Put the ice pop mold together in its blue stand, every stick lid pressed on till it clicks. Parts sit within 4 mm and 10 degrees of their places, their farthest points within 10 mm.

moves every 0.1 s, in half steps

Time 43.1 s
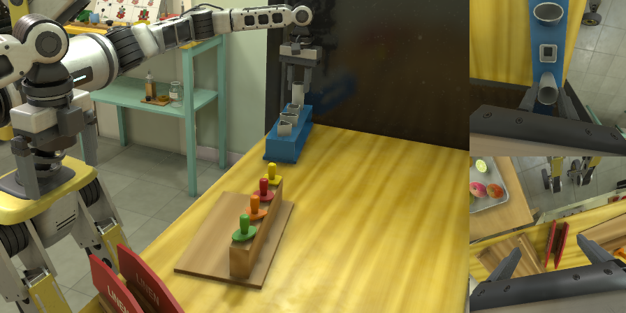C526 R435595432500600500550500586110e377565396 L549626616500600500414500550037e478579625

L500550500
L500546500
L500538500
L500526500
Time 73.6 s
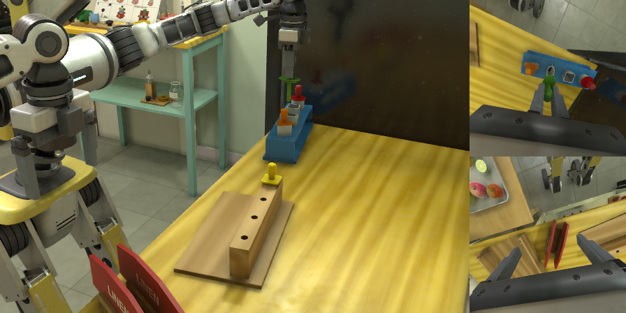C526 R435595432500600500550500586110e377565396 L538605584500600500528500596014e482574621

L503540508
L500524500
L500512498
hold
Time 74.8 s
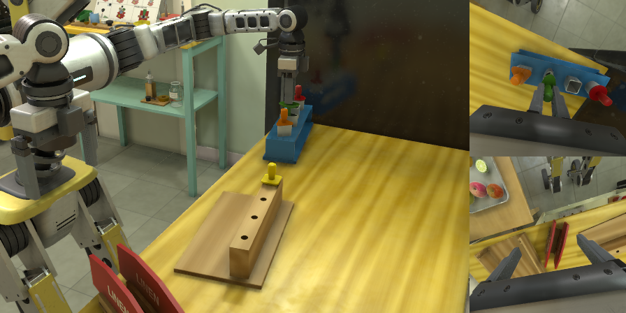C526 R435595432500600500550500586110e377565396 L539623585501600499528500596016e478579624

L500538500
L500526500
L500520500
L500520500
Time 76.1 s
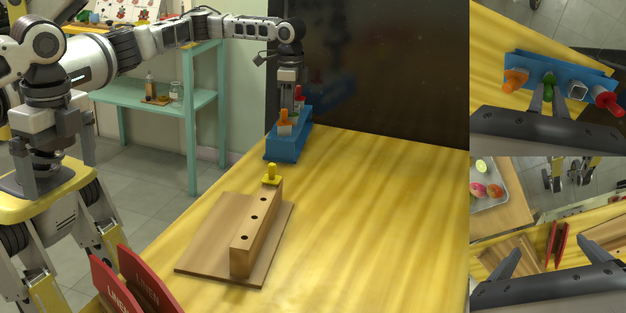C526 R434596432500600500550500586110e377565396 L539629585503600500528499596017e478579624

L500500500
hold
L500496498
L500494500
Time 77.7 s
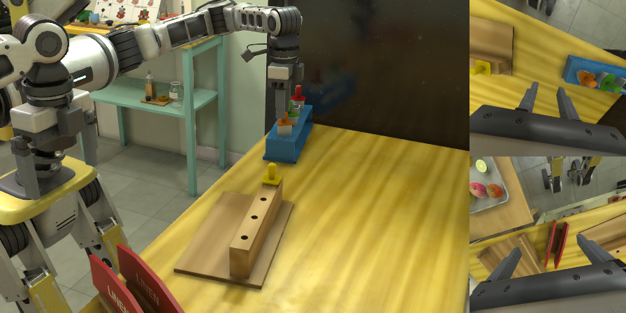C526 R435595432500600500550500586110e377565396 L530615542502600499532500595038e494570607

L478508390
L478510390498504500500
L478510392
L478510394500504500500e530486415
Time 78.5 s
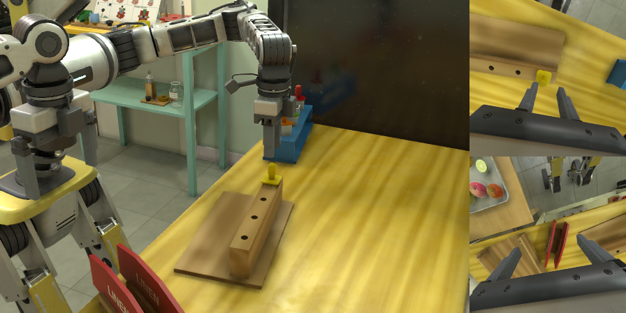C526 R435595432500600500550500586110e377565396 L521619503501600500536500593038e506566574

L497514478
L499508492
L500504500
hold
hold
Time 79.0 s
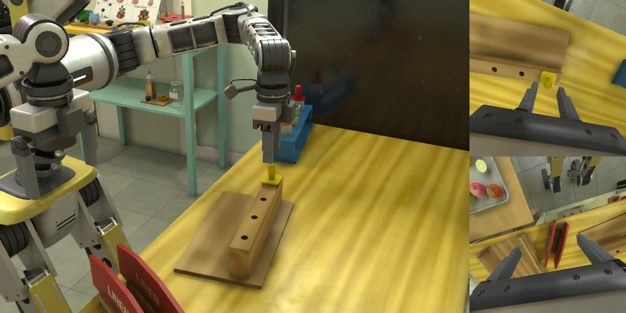C526 R435595432500600500550500586110e377565396 L521621501501600499536500593038e506567572

hold
L502516500
L502532500502498500500
L502544502
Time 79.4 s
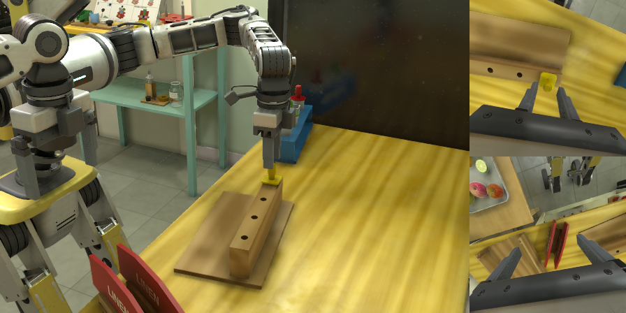C526 R435595432500600500550500586110e377565396 L521625501501600500536500593038e507568572

L502544500
L502536502
L500526500
L500514500
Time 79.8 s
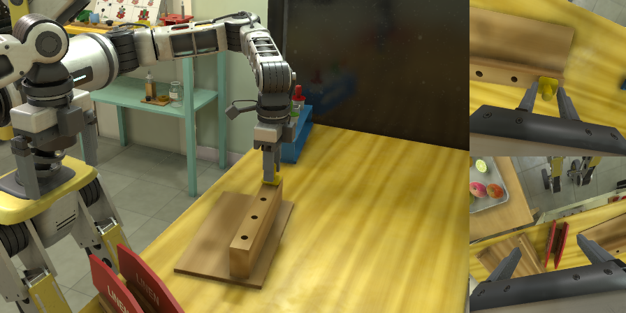C526 R435595432500600500550500586110e377565396 L521632501501600500536500593038e507572572

hold
hold
L500500500500500500471
hold
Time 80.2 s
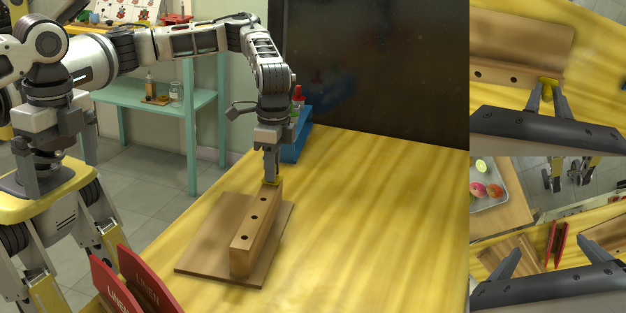C526 R435595432500600500550500586110e377565396 L521633501501600500536500593017e507572572

hold
hold
hold
hold
L500474500e498482498
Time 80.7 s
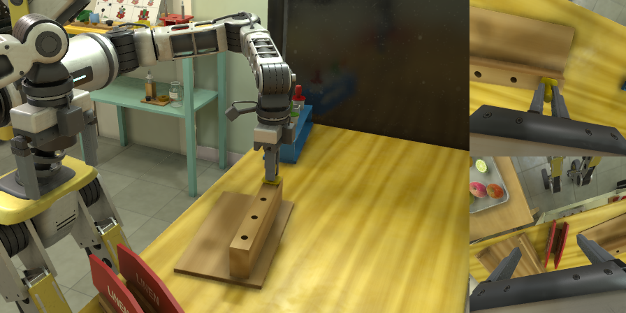C526 R435595432500600500550500586110e377565396 L521633501501600500536500593015e507572572

L500446500
L500416500
L501400504
L505400519
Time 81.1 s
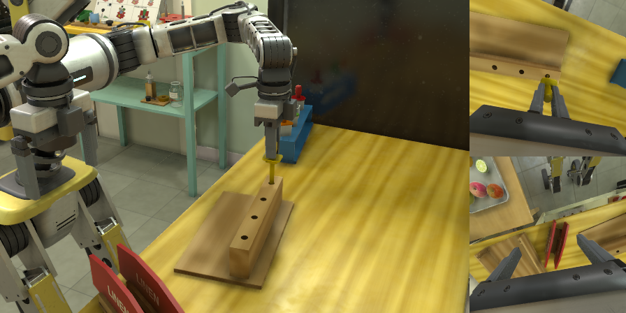C526 R435595432500600500550500586110e377565396 L521617501502600500536500593015e506565572

L508416541e487466532
L515444571e484480557
L520468594500498502500e481496576
L522484604
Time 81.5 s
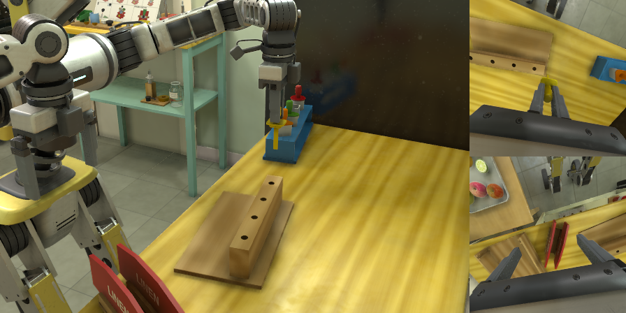C526 R435596432500600500550500586110e377565396 L524603515501600499535500594015e503561583

L522490606
L522492604
L522492604
L522494606502498500500
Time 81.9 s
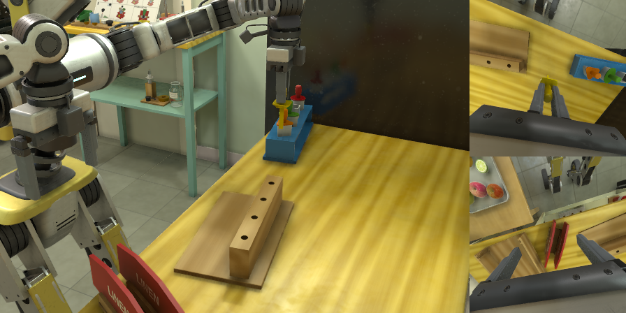C526 R435595432500600500550500586110e377565396 L529601537501600499535500594015e497565600

L522494606
L522494604
L522492604e465512548
L522492604502498500500
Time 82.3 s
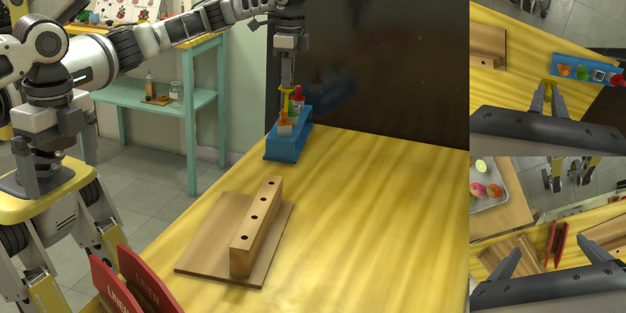C526 R435595432500600500550500586110e377565396 L534600560501600500534500594015e490569612

L522494604
L522496604
L524496606500498500500
L523504604
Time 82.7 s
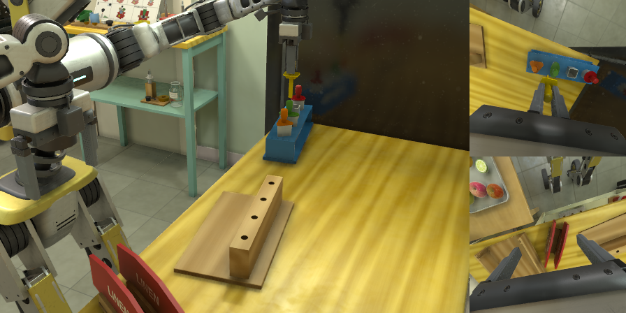C526 R435595432500600500550500586110e377565396 L539599582501600500533500594015e484573619

L521514600
L516532581
L510546557
L506548529
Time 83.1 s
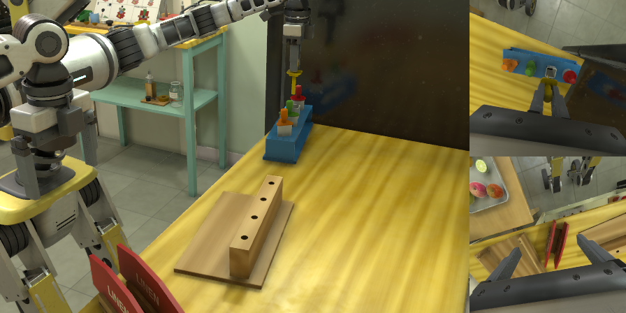C526 R435595432500600500550500586110e377565396 L543605600500600500532500595015e480576623

L503538510
L500524500
L500512498
hold
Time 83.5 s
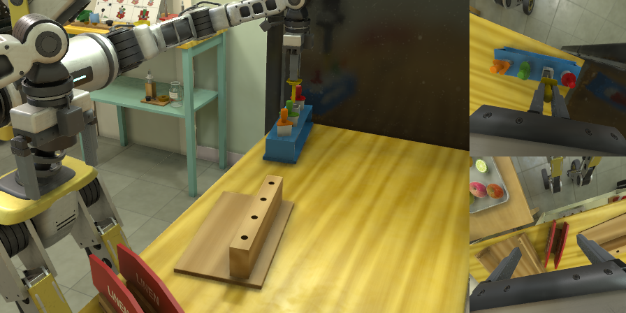C526 R435595432500600500550500586110e377565396 L543611601501600500532500595015e478578624

L500502498
hold
L500500500
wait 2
L500514500
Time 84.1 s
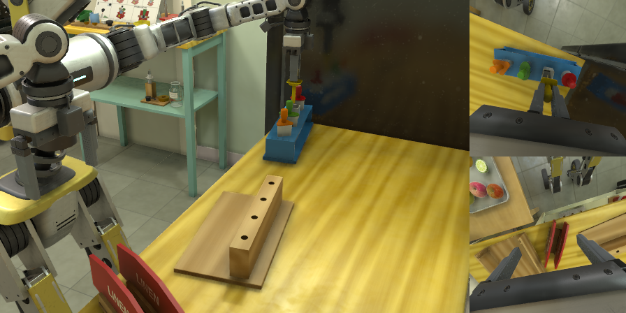C526 R435595432500600500550500586110e377565396 L543611601501600500532500595015e478578624

L500530500500500498500
L500546502
L500554502
L500554500
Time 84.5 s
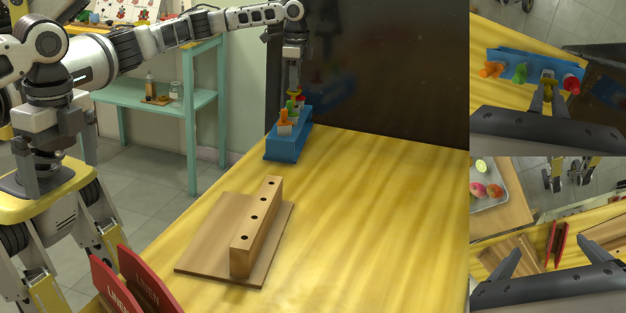C526 R435595432500600500550500586110e377565396 L544620601501600500532499595016e477579625

L500548500
L500536500
L500526500
L500520500
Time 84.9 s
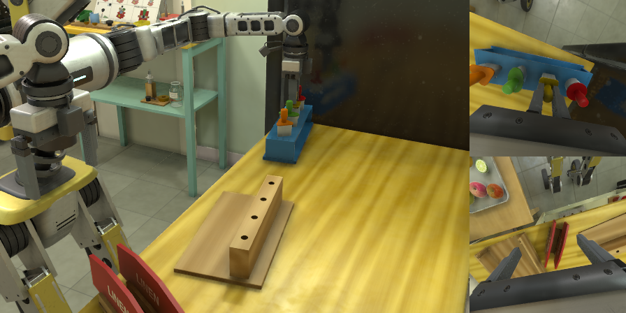C526 R435595432500600500550500586110e377565396 L544628601501600500532500595017e476580626

L500518500
L500522500502500500500
L500528502
L500534502
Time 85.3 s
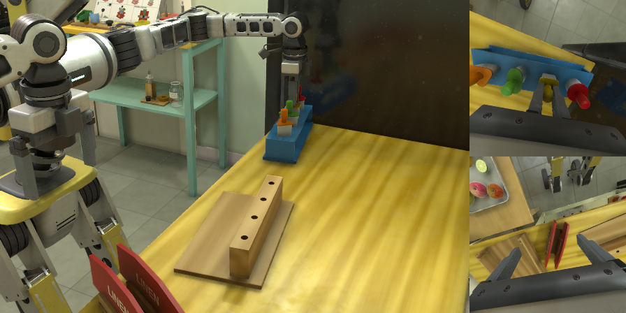C526 R434595432500600500550500586110e377565396 L544629601503600501532498595017e475580626

L498536502
L500536502
hold
hold
L498518502500500502500
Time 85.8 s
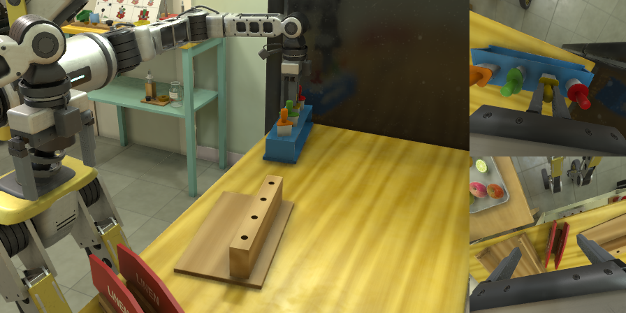C526 R434596432500600500550500586110e377565396 L544629601503600501532498595017e476580626

L500504500500500500521
L500500500
hold
hold
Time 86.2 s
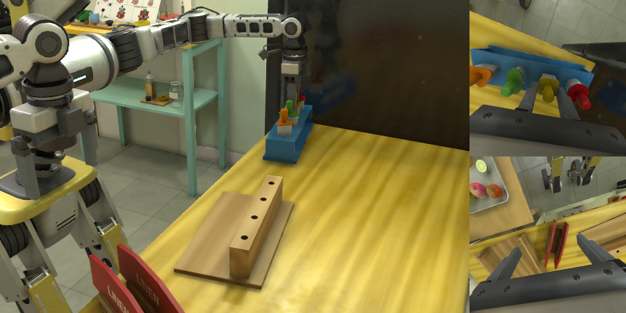C526 R435595432500600500550500586110e377565396 L544629601503600501532498595038e475581626

L500494500
L500478500
L500456500
L501430494
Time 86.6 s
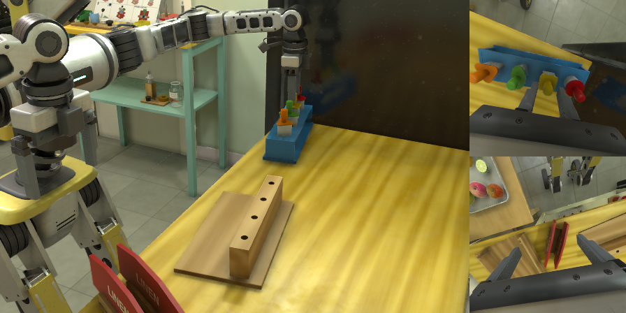C526 R435595432500600500550500586110e377565396 L543623601503600501532498595038e475580626

L500416486500500502540
L499424466500500500540
L500444445500500500540e525478478
L499464427500500500540e527476476
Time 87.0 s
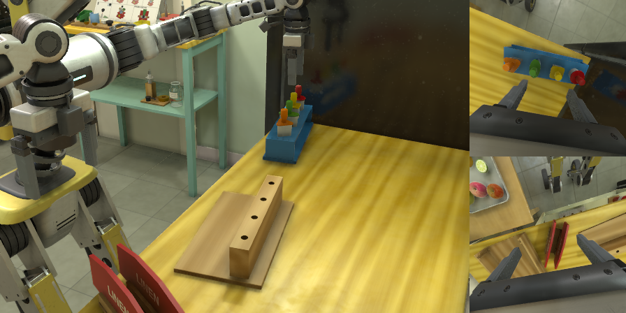C526 R435595432500600500550500586110e377565396 L543608592503600500532499595080e480577623

L498476421500500500532e527478476
L497488426
L498494434
L498498448
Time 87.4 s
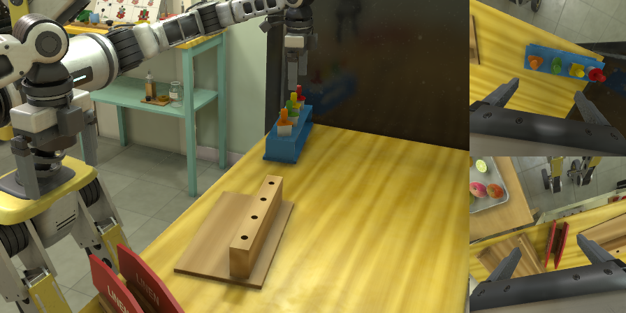C526 R435595432500600500550500586110e377565396 L543605577503600501532498595110e485573618

L499498464500500500500
L499500480
hold
hold
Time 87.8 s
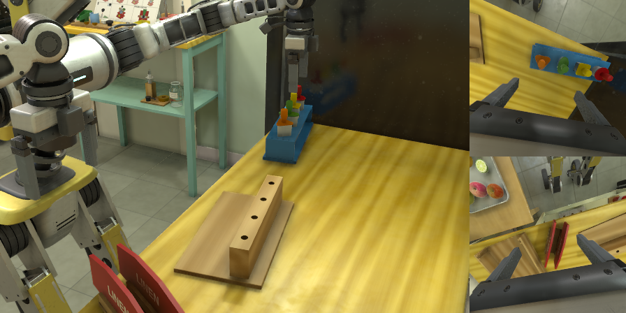C526 R435595432500600500550500586110e377565396 L542605573503600501532498595110e487572616

hold
hold
hold
hold
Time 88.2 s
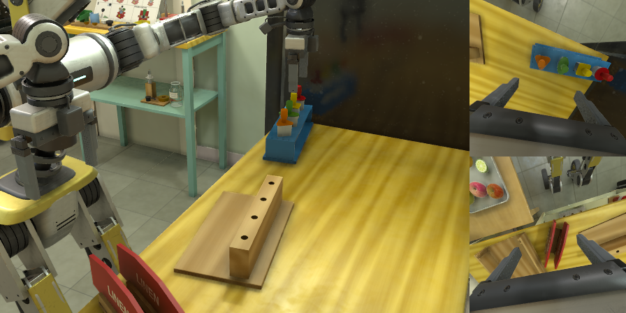C526 R435595432500600500550500586110e377565396 L542605573503600501532498595110e487572616

hold
hold
hold
hold
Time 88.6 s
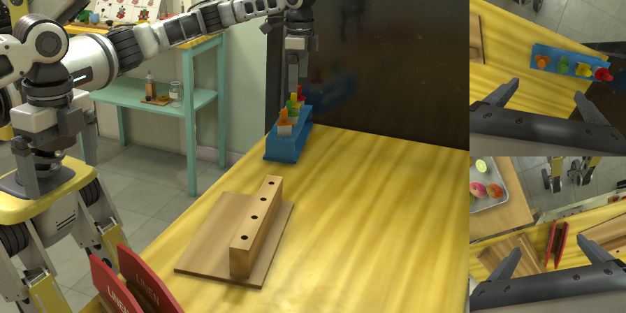C526 R435595432500600500550500586110e377565396 L542605573503600501532498595110e487572616

done
